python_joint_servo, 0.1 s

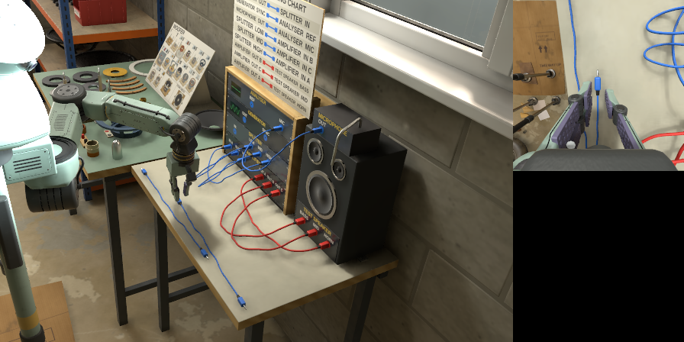R joints -73 98 84 128 -92 -98 -140, 601 105 52, 3 21 -98, 100 -8 1, 21. Torso joints 617. Base. Camera 69 -1115 954, 47 71 -52, 86 -51 7
arm.servo_j([-1.282, 1.716, 1.472, 2.241, -1.604, -1.712, -2.444])
arm.gripper.move(0.021)
torso.move(0.617)
base.move(0.000, 0.000, 0.000)

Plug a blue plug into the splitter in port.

arm.servo_j([-1.277, 1.704, 1.499, 2.246, -1.580, -1.707, -2.453])
